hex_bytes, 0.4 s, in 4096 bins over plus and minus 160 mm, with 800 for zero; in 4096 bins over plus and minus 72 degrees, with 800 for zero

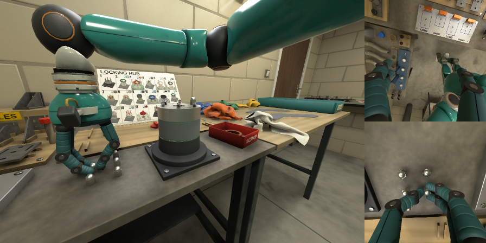R -183 152 223, 0 100 0, -87 0 -49, 1, tips 0 -10 145, 12 9 147, -12 9 147. L -460 -244 -172, 0 100 0, 77 0 64, 126, tips 0 75 145, 12 -74 147, -12 -74 147. Base. Head -40 15. Camera 1019, 0 26 97, 100 0 0

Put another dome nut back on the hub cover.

810799514800801626FFF8008008008008008008007F37FA800800800800800800000800800800800800800800800800800800800800800
